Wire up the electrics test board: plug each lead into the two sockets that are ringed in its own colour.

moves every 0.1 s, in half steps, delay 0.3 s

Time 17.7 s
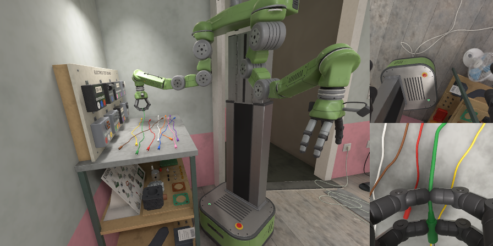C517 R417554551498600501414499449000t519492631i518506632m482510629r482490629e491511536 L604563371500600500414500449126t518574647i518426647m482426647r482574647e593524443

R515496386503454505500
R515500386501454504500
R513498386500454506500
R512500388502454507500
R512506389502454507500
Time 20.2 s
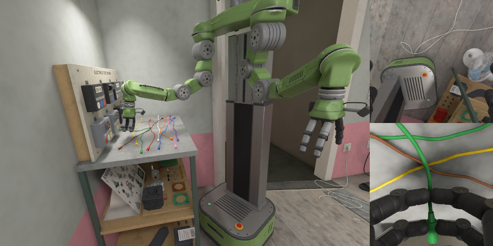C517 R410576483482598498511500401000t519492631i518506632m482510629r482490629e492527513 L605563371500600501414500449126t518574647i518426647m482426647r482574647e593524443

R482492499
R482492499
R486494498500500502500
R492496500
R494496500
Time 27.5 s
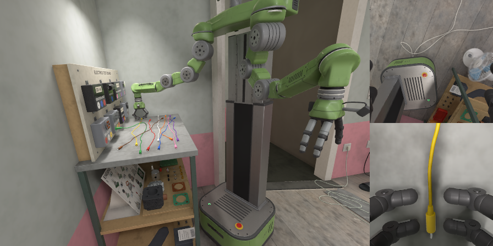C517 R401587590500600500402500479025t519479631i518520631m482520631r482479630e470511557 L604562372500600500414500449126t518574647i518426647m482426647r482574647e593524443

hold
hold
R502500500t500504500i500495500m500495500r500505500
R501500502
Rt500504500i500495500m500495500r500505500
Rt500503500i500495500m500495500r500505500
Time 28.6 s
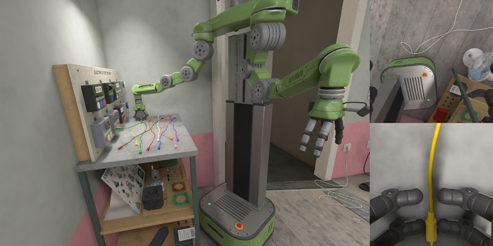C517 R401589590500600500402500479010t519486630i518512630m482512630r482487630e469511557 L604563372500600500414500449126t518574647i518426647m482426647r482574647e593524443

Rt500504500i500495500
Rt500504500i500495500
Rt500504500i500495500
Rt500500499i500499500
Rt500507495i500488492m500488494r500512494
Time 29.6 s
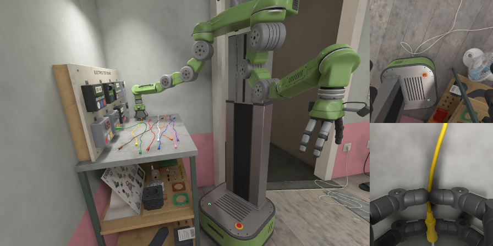C517 R401589590500600500402500479000t519491630i518505630m482510629r482488629e469511557 L604563372500600500414500449126t518574647i518426647m482426647r482574647e593524443

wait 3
R504496501
R504488501
R502476500
R502464499
R502456499t499519486
R502454499
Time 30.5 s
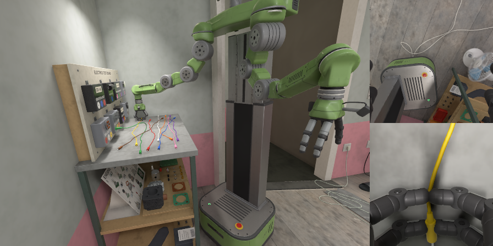C517 R401587590500600500402500479000t519492630i518505630m482509629r482489629e470510557 L604562372500600500414500449126t518574647i518426647m482426647r482574647e593524443

R502468500
Rr500526481
hold
hold
Rm500474481
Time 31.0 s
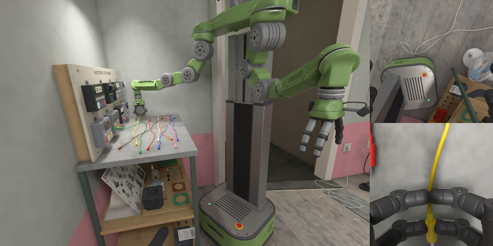C517 R401578590500600500402500479000t518492630i518505630m482509629r482489629e470508557 L604563372500600500414500449126t518574647i518426647m482426647r482574647e593524443

hold
R507482489500494502500
R511460472499484506500
R516436454498476508500
R519420443498468508500
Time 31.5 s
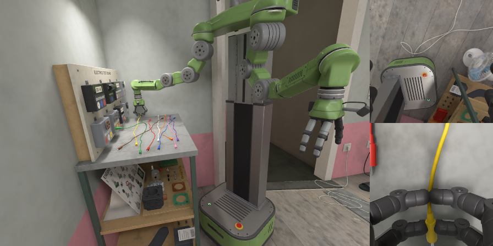C517 R401577589499600500403499477000t518492630i518505630m482509629r482489629e471508556 L604562372500600500414500449126t518574647i518426647m482426647r482574647e593524443

R522418429496462509500
R523426417495458511500
R525450403495456511500
R526478391496458509500
R525494385496458509500
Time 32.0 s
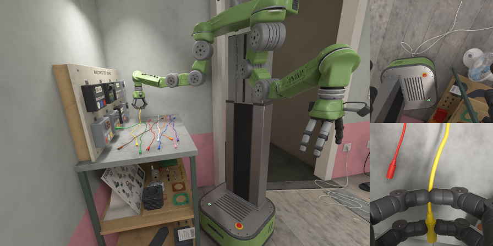C517 R406557570489599496417489445000t518492630i518505630m482509629r482489629e482510547 L604563372500600500414500449126t518574647i518426647m482426647r482574647e593524443

R524500382496458509500
R524500382495456511500
R524500382495456511500
R524500382495458511500
R524502382495458511500
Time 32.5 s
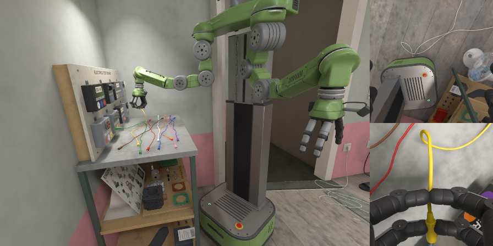C517 R412555538482598488447480418000t518492630i518505630m482509629r482489629e495515535 L604563371500600500414500449126t518574647i518426647m482426647r482574647e593524443

R521504384495456511500
R520508383495456511500
R506528396495456511500
R490558419496458509500
R478572439496466509500
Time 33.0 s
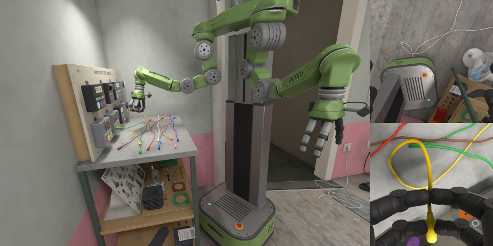C517 R417556509479595478481474405000t518492630i518505630m482509629r482489629e504520527 L605563371500600500414500449126t518574647i518426647m482426647r482574647e593524443

R472570456496476507500
R471554468497486505500
R471538478499494504500
R478520488
hold
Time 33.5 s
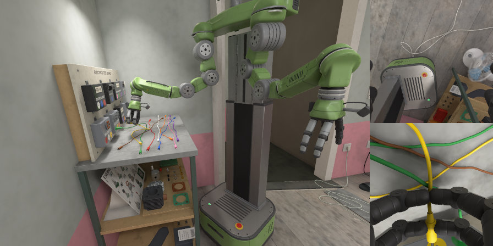C517 R412573492480593470510472405000t518492630i518505630m482509629r482489629e499526523 L604563371500600501414500449126t518574647i518426647m482426647r482574647e593524443

R500500502
hold
hold
hold
hold
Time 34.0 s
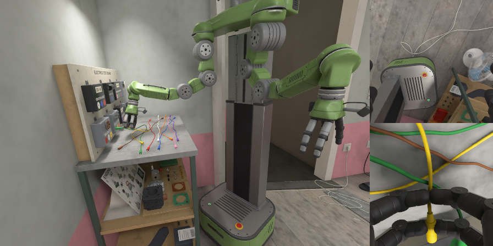C517 R409576491480593470511472405000t518492630i518505630m482509629r482489629e497527523 L605563371500600500414500449126t518574647i518426647m482426647r482574647e593524443

hold
hold
hold
hold
hold
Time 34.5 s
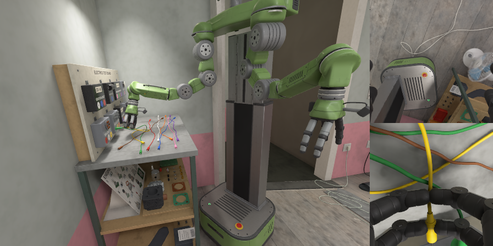C517 R409576491480593470511472405000t518492630i518505630m482509629r482489629e497527523 L605563371500600501414500449126t518574647i518426647m482426647r482574647e593524443

hold
hold
hold
hold
R489498501
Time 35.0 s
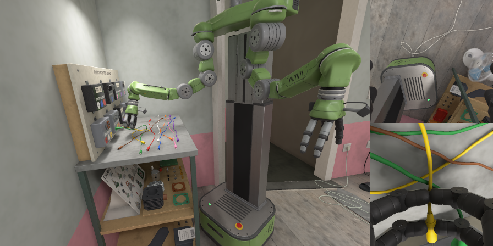C517 R409576491480593470511472405000t518492630i518505630m482509629r482489629e497527523 L605563371500600501414500449126t518574647i518426647m482426647r482574647e593524443

R479496501500498498500
R481494501
R485494500
R489496501
R494496500
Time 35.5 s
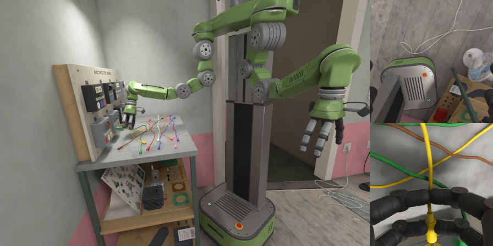C517 R405575491481594470511472405000t518492630i518505630m482509629r482489629e493525522 L604563371500600501414500449126t518574647i518426647m482426647r482574647e593524443

R494498499
R494498499
hold
hold
hold
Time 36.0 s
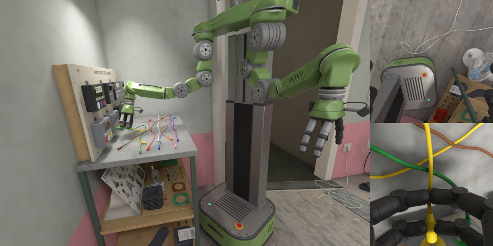C517 R403575491481593470511472405000t518492630i518505630m482509629r482489629e491524522 L605563372500600500414500449126t518574647i518426647m482426647r482574647e593524443

R496498501
R492496500
R487494501
R485490500
R483486502
R479484503
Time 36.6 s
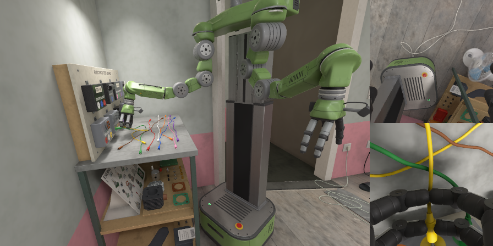C517 R403574491481593470512472405000t518492630i518505630m482509629r482489629e490524522 L605563371500600500414500449126t518574647i518426647m482426647r482574647e593524443

R477484502m500474480
R475484502
R473486501
R477490502
R479490501
